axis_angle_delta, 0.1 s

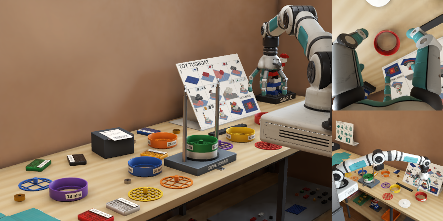R 582 -515 152, -1 1 -100, 100 -1 -1, 137, tips 0 -77 147, 73 -24 147, 45 62 147, -45 62 147, -73 -24 147. Base. Camera -638 1494 646, 65 -72 -25, -74 -67 0

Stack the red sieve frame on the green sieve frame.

position: 0.2 -0.7 -3.8; rotation: -0.83 -0.56 -0.09 0.5; gripper: 13.8; thumb: 0.0 0.1 0.0; index: 0.0 0.0 0.0; middle: 0.0 0.0 0.0; ring: 0.0 0.0 0.0; little: 0.0 0.0 0.0
base: 0.0 0.0 0.0
